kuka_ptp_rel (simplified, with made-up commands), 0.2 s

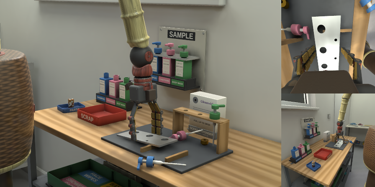R joints 9 50 20 96 -22 12 86, 572 -112 38, 2 -9 -100, -96 -26 0, 99. Torso joints 420. Base. Camera -69 -1326 517, 44 87 -23, 89 -45 1

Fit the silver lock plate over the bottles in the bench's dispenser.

PTP_REL {A1 -0.03, A2 0.26, A3 0.08, A4 -0.28, A5 -0.13, A6 -0.05, A7 0.16}
GRIP(98.1)
